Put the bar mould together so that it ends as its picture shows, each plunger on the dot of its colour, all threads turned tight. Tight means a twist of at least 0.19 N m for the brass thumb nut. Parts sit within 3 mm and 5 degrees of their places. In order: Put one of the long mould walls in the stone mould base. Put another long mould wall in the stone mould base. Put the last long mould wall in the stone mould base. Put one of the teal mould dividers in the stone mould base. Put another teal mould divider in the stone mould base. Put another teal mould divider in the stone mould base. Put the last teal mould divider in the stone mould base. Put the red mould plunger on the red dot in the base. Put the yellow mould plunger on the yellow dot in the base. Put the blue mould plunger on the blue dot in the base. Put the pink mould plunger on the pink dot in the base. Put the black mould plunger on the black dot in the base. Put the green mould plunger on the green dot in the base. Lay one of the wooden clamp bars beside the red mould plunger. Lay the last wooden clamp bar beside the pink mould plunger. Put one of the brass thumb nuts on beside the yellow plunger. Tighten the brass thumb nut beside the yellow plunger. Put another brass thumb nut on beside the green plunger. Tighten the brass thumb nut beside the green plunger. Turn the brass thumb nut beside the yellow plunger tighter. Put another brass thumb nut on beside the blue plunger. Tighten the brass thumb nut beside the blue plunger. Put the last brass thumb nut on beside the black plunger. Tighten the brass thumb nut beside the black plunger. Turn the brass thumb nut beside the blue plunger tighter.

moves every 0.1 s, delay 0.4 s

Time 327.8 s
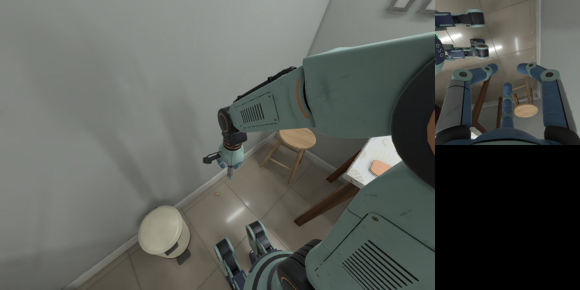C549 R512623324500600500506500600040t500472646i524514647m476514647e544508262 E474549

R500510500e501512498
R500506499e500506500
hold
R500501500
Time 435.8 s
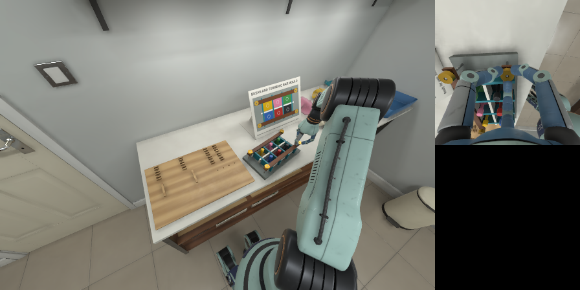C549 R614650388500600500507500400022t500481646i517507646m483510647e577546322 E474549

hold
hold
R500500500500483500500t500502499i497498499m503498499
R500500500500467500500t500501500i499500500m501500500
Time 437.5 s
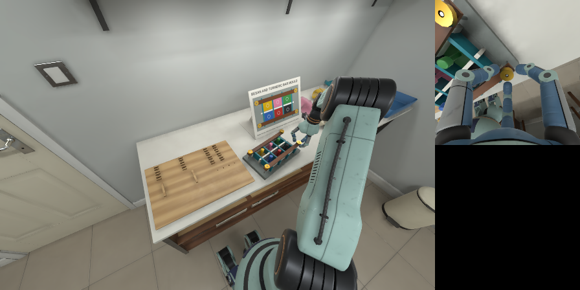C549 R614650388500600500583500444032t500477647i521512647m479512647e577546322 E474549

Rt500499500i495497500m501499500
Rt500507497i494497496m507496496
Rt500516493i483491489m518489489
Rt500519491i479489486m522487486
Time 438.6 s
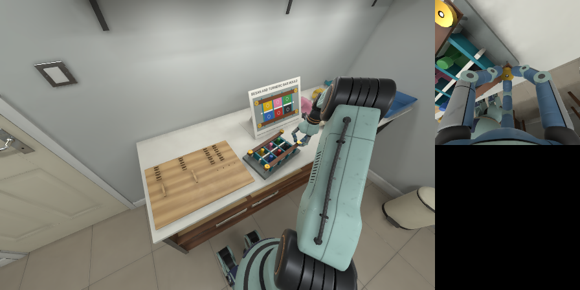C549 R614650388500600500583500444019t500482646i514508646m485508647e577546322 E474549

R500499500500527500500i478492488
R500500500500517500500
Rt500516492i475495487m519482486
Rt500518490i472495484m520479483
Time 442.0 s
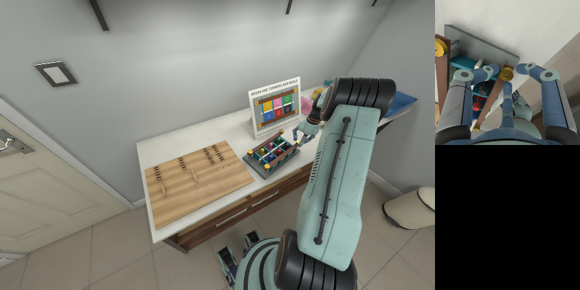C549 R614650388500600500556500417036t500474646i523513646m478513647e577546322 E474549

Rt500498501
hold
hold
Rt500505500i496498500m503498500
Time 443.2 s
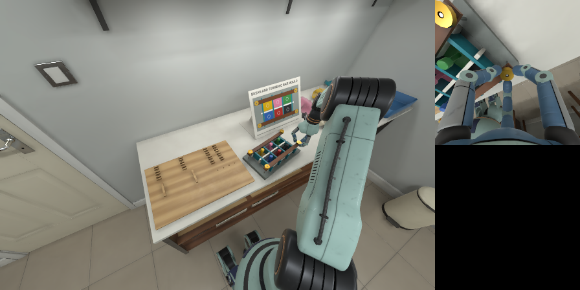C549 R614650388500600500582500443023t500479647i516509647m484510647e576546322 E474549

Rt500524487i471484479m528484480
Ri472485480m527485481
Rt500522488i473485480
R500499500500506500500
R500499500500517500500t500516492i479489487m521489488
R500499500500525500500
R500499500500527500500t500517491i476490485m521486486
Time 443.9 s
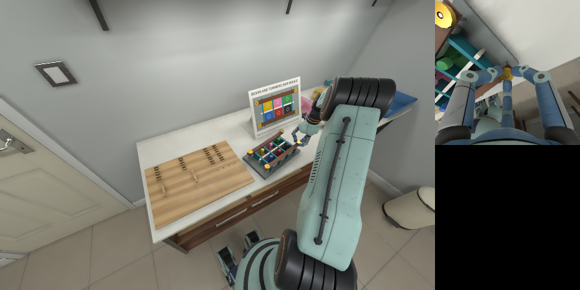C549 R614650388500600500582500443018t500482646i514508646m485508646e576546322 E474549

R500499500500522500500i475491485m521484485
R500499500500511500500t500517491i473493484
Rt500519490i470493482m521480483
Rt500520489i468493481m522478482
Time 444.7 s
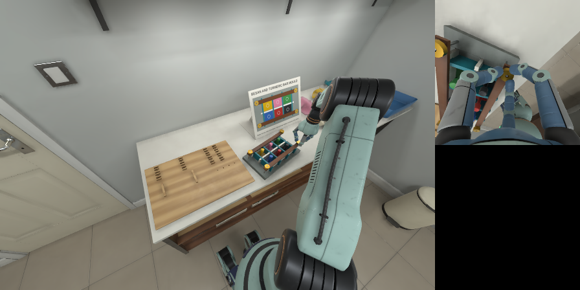C549 R614650388500600500553499415017t500483645i515503646m488512645e576546322 E474549

hold
R499498499i467497480m521476481
hold
Ri467498481m521475481
hold
Rt501520489i466499480
Rt501520489m520474481
hold
Rt501520489i466500480
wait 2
Rt501516491i471499484m518479484
Rt500506498i490498496m507492496
Rt500499500i501499500m499500500
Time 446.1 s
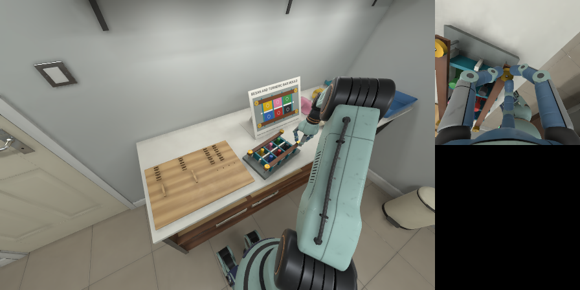C549 R614650388501600500553499415018t500483645i514506646m487511646e576546322 E474549

Rt500497500i502501500m497501500
Rt500496500i503503500m495502500
Rt500493500i505507499m492502500
Rt500495500i505508499m494501500
Rt500497500i503505500
Rm498499501
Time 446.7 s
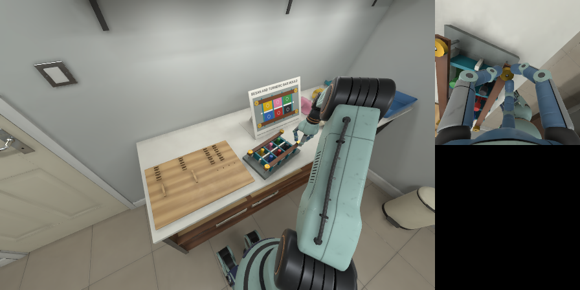C549 R614650388500600500553500415023t500480646i518505647m485513646e576546322 E474549

Rt500500501
hold
hold
hold
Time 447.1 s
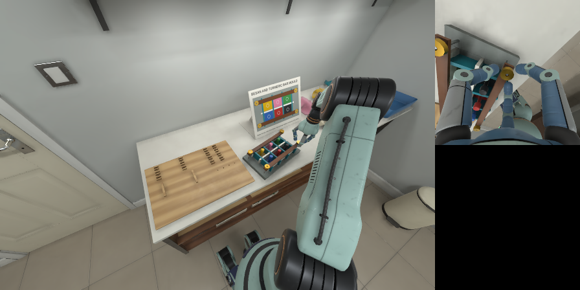C549 R614650388500600500552499415036t500474646i523513646m478514646e576546322 E474549

hold
hold
hold
R501501500
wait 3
R500497500t500499500
R499493500
R498483499500497500500
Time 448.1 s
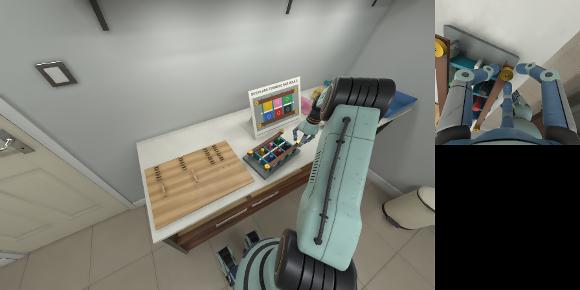C549 R614650388500600500552499415036t500474647i523513646m478513647e576546322 E474549

R496476497500492500500
R488481492500476500500
R480491486500461500500m499500500
R476497483499453500500
R476499482499451500500
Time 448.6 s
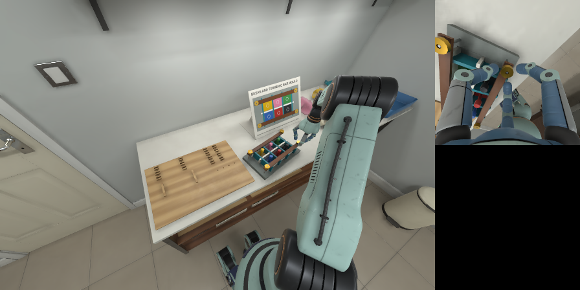C549 R614645388500600500555500417037t500473647i523513646m478513647e575542320 E474549

R476500482499451500500
R476500483499451500500
R476500483499452500500
R476500482499451500500
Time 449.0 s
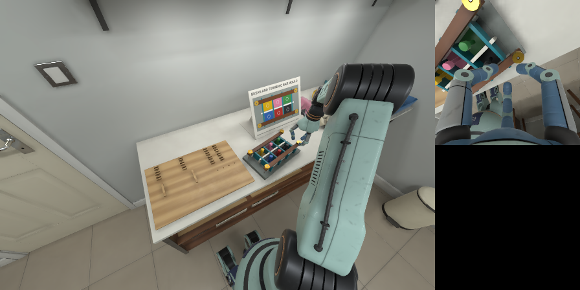C549 R605641382501600500592499461037t500473647i523513646m477513647e569534315 E474549

R476500482499451500500
R477500483499452500500
R476500483499451501500
R476500483499451500500
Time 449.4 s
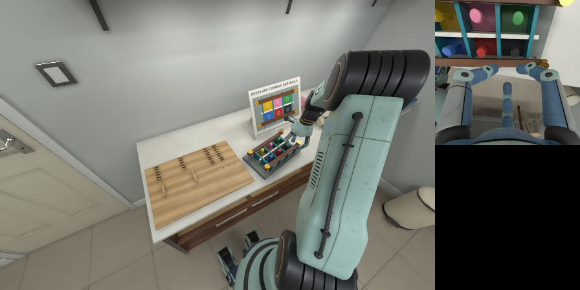C549 R595641374501600500594499533037t500473647i523513646m477513647e563528309 E474549

R476500482499450500500
R476500483499452500500
R476500483499452500500
R476500483499451500500
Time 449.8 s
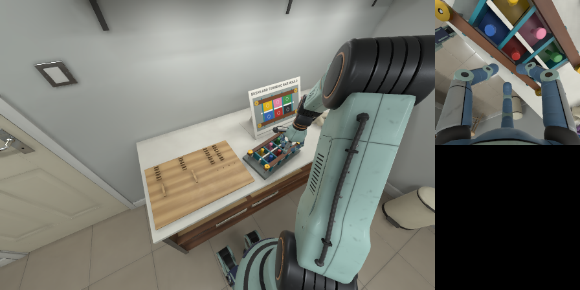C549 R585641366500600500548500588037t500473647i523513646m477513647e557523303 E474549

R476500482499450500500
R476500483499451500500
R476500483499453500500
R478500484500455500500
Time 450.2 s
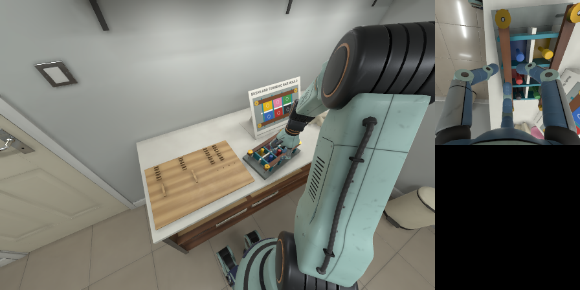C549 R575641358501600500477500597037t500473647i523513646m477513647e552519297 E474549

R483505487500465501500
R490510493499479501500
R495509497499490500500
hold
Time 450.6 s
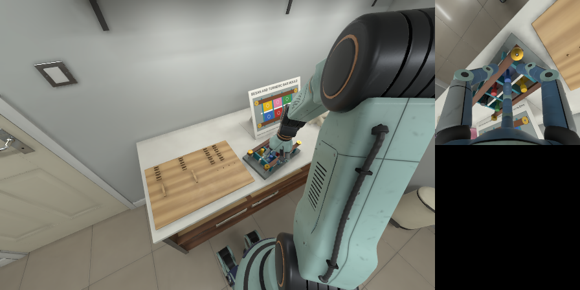C549 R564642350501600500418501557037t500473647i523513646m477513647e548516291 E474549

hold
hold
hold
R500504499500491500500
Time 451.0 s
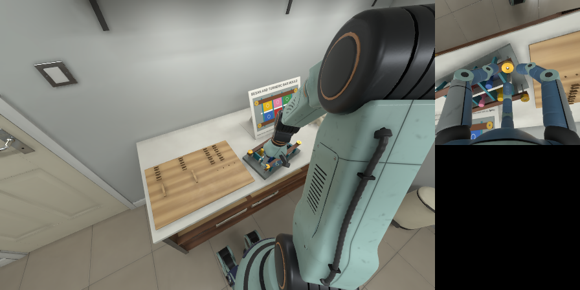C549 R560645347500600500405500532037t500473647i523513646m477513647e547516292 E474549

R500509498500483500500
R500513498500487500500
R500514499500495500500
R500510499500499500500
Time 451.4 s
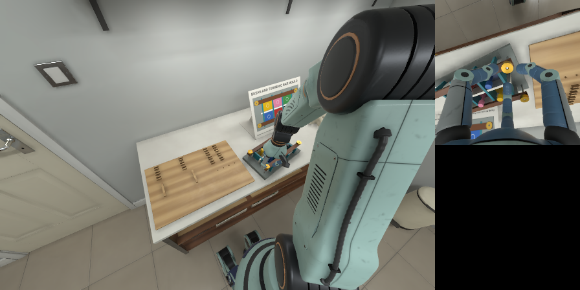C549 R560645347500600500404500528037t500473647i523513646m477513647e547517292 E474549

hold
hold
hold
Rt500506500i496498501m505497500
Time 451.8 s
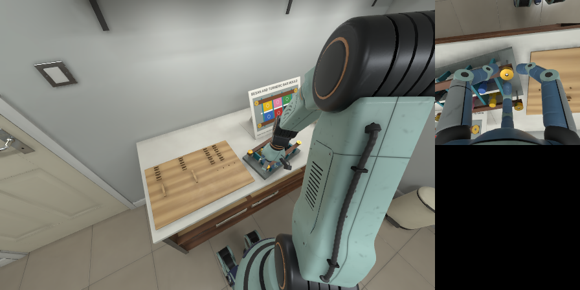C549 R560650347500600500401500516037t500473647i523513646m477513647e548518296 E474549

hold
Rt500506500i496498500m505497500
Rt500506500i495497500m505497500
Rt500506500i495497500m505497500
Rt500500499i495497499m503498499
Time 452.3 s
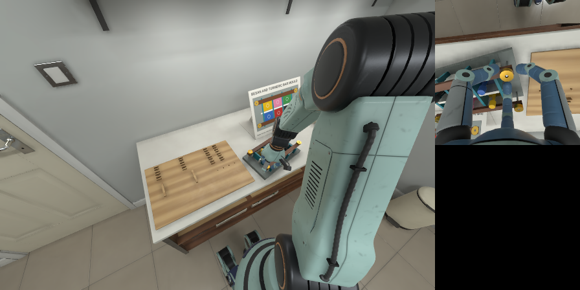C549 R560650347500600500401500516030t500478647i521512647m480511647e548518296 E474549

Ri495497500m501500499
Rt500507498i495497498m507496497
Rt500517493i485492491m518490490
Rt500521490i479489486m524487486
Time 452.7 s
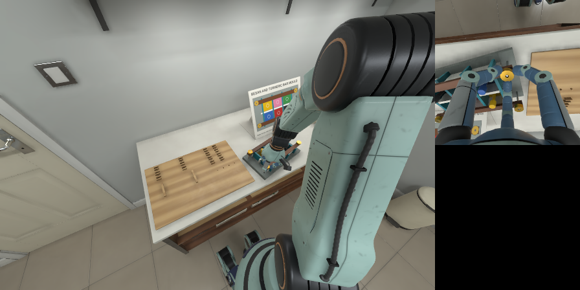C549 R560650347500600500401500516022t500480647i515509647m483510648e548518296 E474549

Rt500521490i479488486m524486485
hold
R500499501500504500500t500522489i477487484m527484482
R500499501500512500500t500524487i474486482m529483480
R500499501500519500500t500524486i473485480m530482478
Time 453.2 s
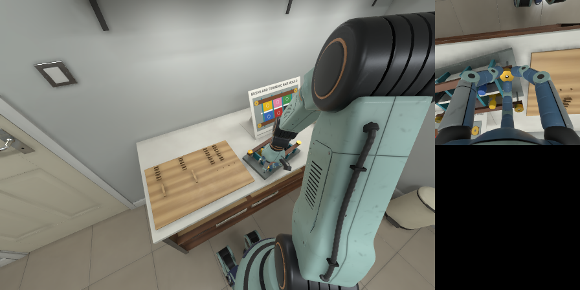C549 R560650347500600500401500516018t500483647i513507646m484509647e548518296 E474549

R499499500500521500500t500522488i475488483m526482481
R499499500500521500500t500517491i478493487m520484486
R500499500500520501500m519483487
R500500500500520501500i477495487m519482486
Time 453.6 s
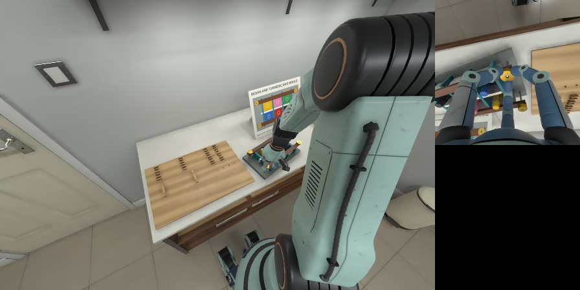C549 R561650347500600500405500532017t500483647i515506646m486511647e548518296 E474549

R500500500500521500500
R500499500500521500500m518481486
R500499500500521500500
R500499500501521500500
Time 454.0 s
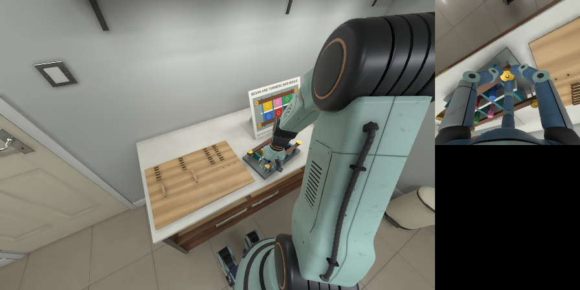C549 R561650347500600500419500559018t500483647i515505646m486511647e548519296 E474549

R500499500501520500500i477495487m519481486
R500499500500520500500
R500500500500521500500
R501500500500521500500
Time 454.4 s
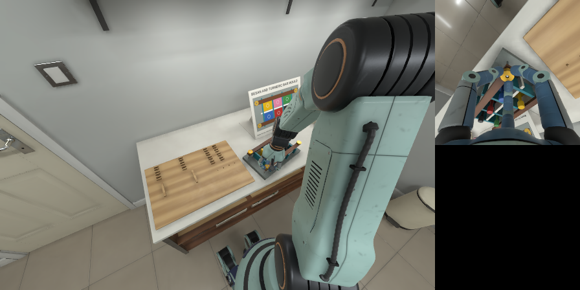C549 R561650347500600500442500581018t500483647i515506646m485510647e548518296 E474549

R501499500500521501500
R501499500500521501500t500519490i474493484m522479483
R501500500500520500500t500521488i471492482m524477480
R500500500500521500500t500523487i469491479m526476478
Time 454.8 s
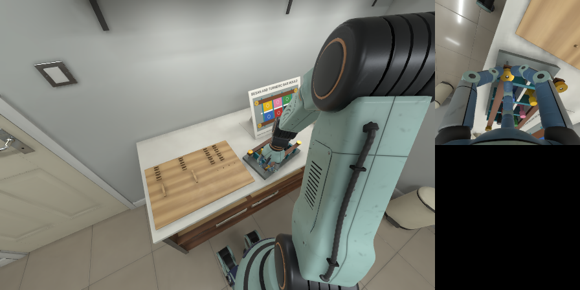C549 R560650347501600500469500595018t500484647i514507646m485510647e548518296 E474549

R501499500500521500500
R501499500500521500500
R501499500500520500500i469491480
R501499499500516500500
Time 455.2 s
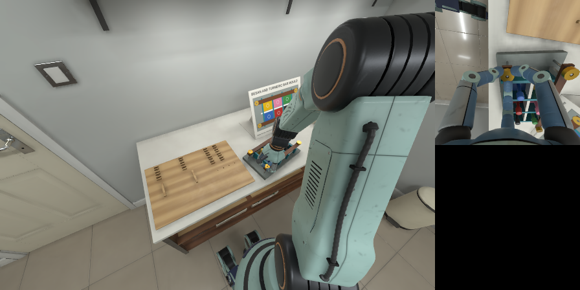C549 R560650347500600500500500600017t500484646i514507646m485510647e548519296 E474549

hold
R501499499500502500500
hold
hold
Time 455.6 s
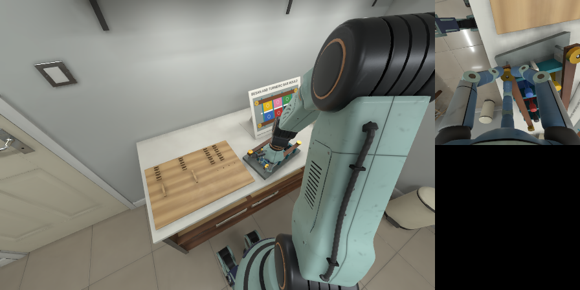C549 R560650347500600500528500596017t500484646i514507646m484509647e548519296 E474549

R501499499500510501500
R501499499501521501500
R501499499500525500500
R501499499500524500500
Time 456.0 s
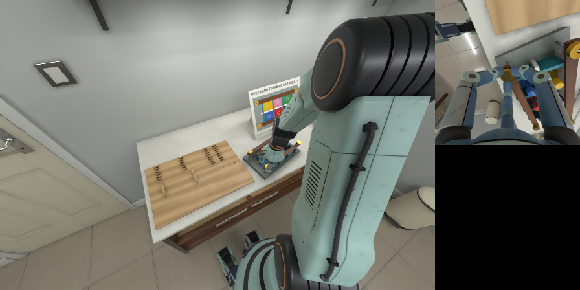C549 R560650347500600500530500595017t500484646i514507646m484509647e548519296 E474549

R501500499500516500500
hold
hold
hold
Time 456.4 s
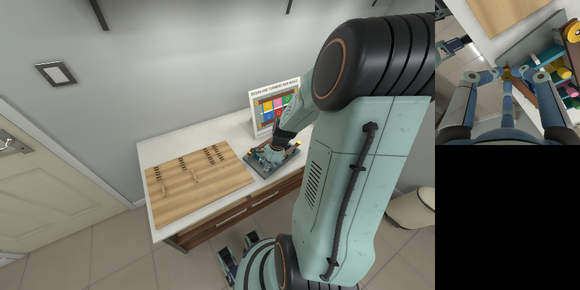C549 R560650347500600500559500581017t500484646i514507646m484509647e548519296 E474549

R501499498500510500500i469492480
R501499498500521500500
R501500498500525500500
R501499498500524501500
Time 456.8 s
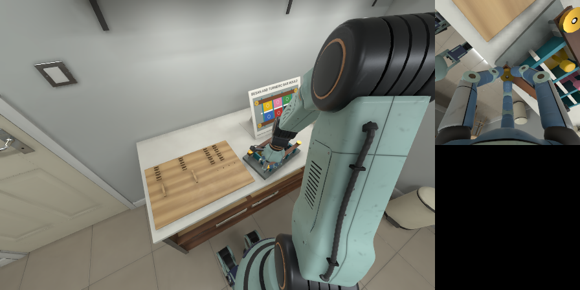C549 R560650347500600500563500577017t500484646i514507646m484509647e548519296 E474549

R501499498500515501500
R501500498500505500500
hold
hold
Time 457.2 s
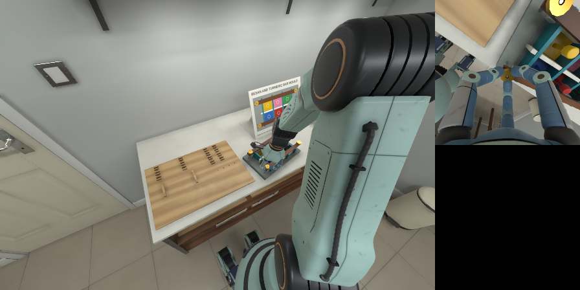C549 R560650347500600500585500552017t500484646i514508646m484509647e548519296 E474549

R501499498500511500500
R501499498500522500500
R500500498500526500500
R500499498500523500500
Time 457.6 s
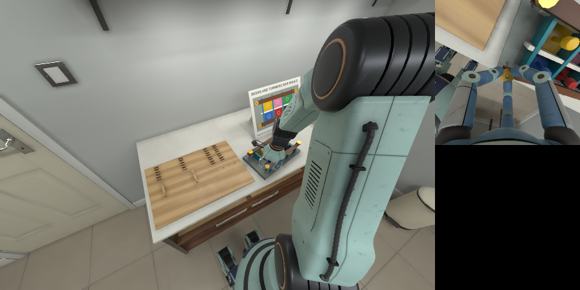C549 R560650347500600500587500549017t500484646i514507646m484509647e548519296 E474549

R500499498500515501500
Rt500522488i469493480m527476477
hold
hold
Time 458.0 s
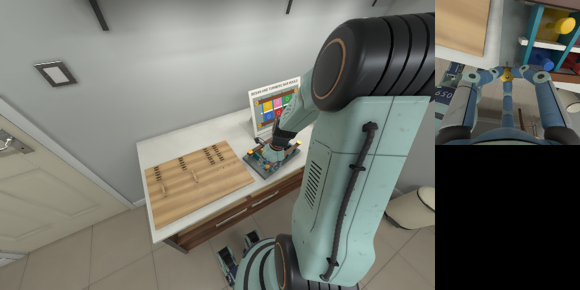C549 R560650347501600500599499517017t500484646i514507646m485510647e548519296 E474549

R500499498500507500500
R500499498500514500500
R500499498500517500500
R500499497500517500500
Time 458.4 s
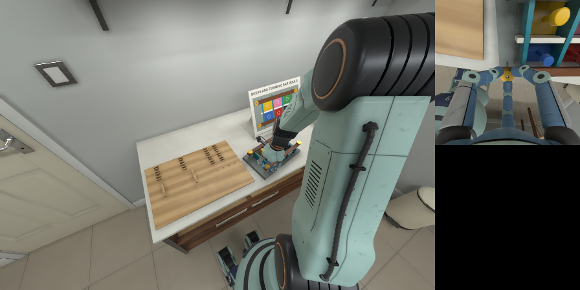C549 R560650347500600500599500512017t500484646i514508646m485510647e548519296 E474549

R500499497500511500500
hold
hold
R500499498499507500500i469494480m526475477
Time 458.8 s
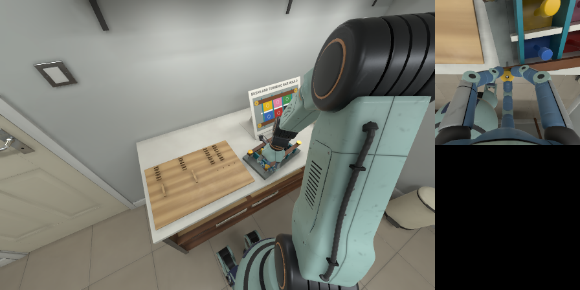C549 R561650347500600500599500489017t500484646i514507646m485510647e548519296 E474549

R500499498500514500500
R499499497500517500500
R499499497500516500500
R499500498500510500500
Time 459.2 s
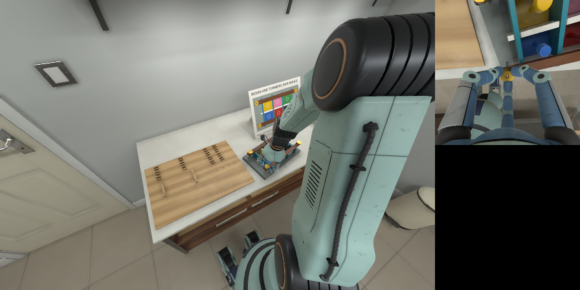C549 R561650347500600500598500482017t500484646i514507646m485510647e548519296 E474549

hold
Ri468495481
hold
hold
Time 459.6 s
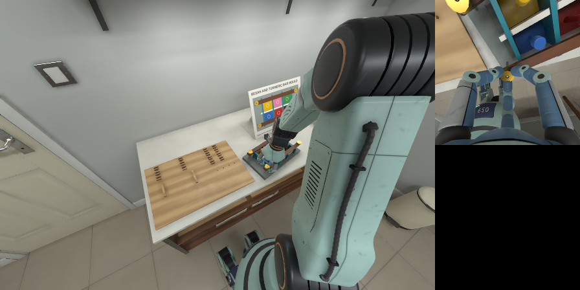C549 R561651347500600500593500463017t500484646i514507646m485510647e548519296 E474549

R500499497500513501500
R500499498500523501500
R499500498499518500500
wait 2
Ri467496480m526473477
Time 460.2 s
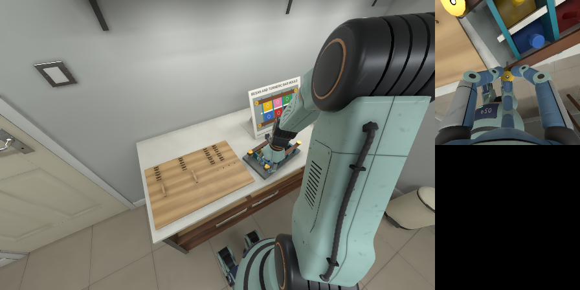C549 R561650347500600501587500452017t500484646i514507646m485510647e548519296 E474549

hold
hold
R499499498500511500500
R499499498500519500500
R499500498500515501500
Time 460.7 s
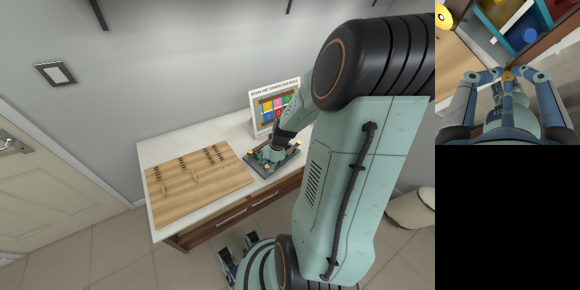C549 R561651347500600500582500443017t500484646i514507646m485510647e548519296 E474549

hold
Rt500521489i467498480m525473476
hold
hold
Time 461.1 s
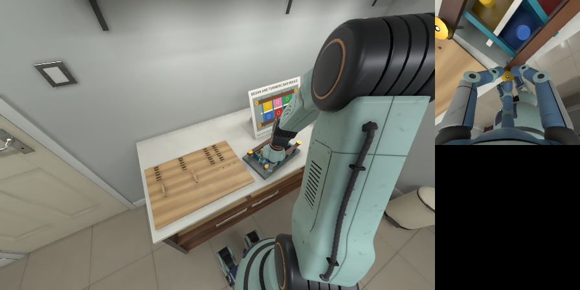C549 R561651347500600500571500429017t500484646i514507646m485510647e548519296 E474549

Rt500511495i481498491m516487490
Rt500500499i499500500m501500500
Rt500498500i502501500m498501500
Rt500496500i502503500m496501500
Rt500492500i505506500m491502500
